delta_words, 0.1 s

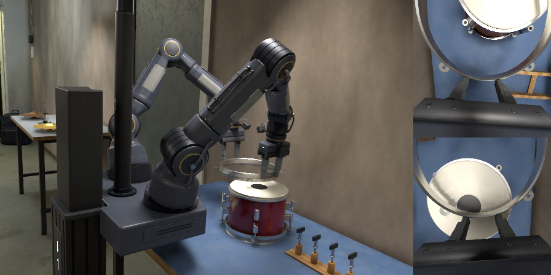R 246 361 1225, -4 100 7, 82 -1 57, 52. L 115 362 1415, 4 100 -6, -82 -1 -57, 53. Base. Camera 575, 1 19 98, 100 -6 0

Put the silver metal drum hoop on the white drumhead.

R right 8 up 1 near 46 tipaway 1 cw 2 tipleft 1 close 1 L right 23 up 1 near 52 tipnear 1 cw 3 tipright 1 close 1 B500500500
